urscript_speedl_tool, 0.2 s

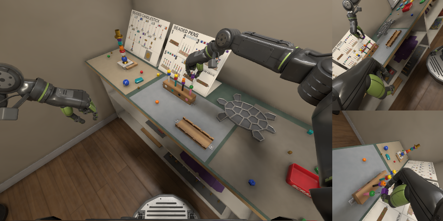R 131 391 551, 10 98 20, -90 1 43, 5, tips 16 32 125, 16 60 126, 6 44 68, -10 42 60, -21 40 55. L -278 388 283, 0 100 0, -94 0 -35, 14, tips 15 -27 124, 15 -67 126, 6 -44 74, -10 -40 66, -22 -39 60. Base. Head 0 50. Camera 567, 0 77 64, 100 0 0

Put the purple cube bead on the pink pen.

speedl(in_tool([0.002, 0.002, 0.018, 0.00, 0.00, 0.00]), a=5) # right
rq_move(255) # right
set_thumb([0.000, 0.000, 0.000]) # right
set_index([0.000, 0.000, 0.000]) # right
set_middle([0.000, 0.000, 0.000]) # right
set_ring([0.000, 0.000, 0.000]) # right
set_little([0.000, 0.000, 0.000]) # right
speedl(in_tool([0.002, -0.001, -0.001, 0.00, 0.00, 0.00]), a=5) # left
rq_move(221) # left
set_thumb([0.000, 0.000, 0.000]) # left
set_index([0.000, 0.000, 0.000]) # left
set_middle([0.000, 0.000, 0.000]) # left
set_ring([0.000, 0.000, 0.000]) # left
set_little([0.000, 0.000, 0.000]) # left
set_base([0.000, 0.000, 0.00])
set_head([0.00, 0.00])
